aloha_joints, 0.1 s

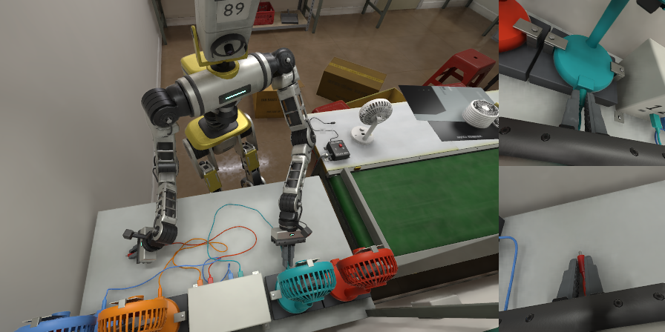R joints -6 10 23 103 -36 -98 -99, 248 -528 16, -26 -69 -67, -94 35 1, 10. L joints 40 5 -60 70 13 -40 -132, 579 -81 51, 68 -44 -59, -37 -90 25, 10. Torso joints 417. Base. Camera 623 -293 885, -45 32 -83, 55 84 2
[0.705, 0.081, -1.047, 1.226, 0.219, -0.697, -2.305, 0.09, -0.111, 0.173, 0.410, 1.806, -0.635, -1.710, -1.723, 0.09, 0.417, 0.000, 0.000, 0.000]

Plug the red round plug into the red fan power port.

[0.702, 0.085, -1.047, 1.231, 0.219, -0.697, -2.305, 0.24, -0.110, 0.174, 0.411, 1.801, -0.630, -1.705, -1.722, 0.00, 0.417, 0.000, 0.000, 0.000]
